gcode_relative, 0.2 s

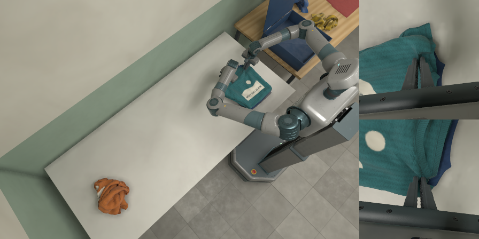R 586 -176 861, 0 0 -100, 100 1 0, 7. L 590 48 857, 0 0 -100, 100 1 0, 7. Base. Camera 172 893 2425, 26 -23 -94, -67 -75 -1

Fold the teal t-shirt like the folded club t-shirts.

T1 G91 G1 X-0.7 Y-0.2 Z-1.0 A0.0 B0.0 C0.0 S6.7
T2 G91 G1 X-0.5 Y0.0 Z0.1 A0.0 B0.0 C0.0 S6.6
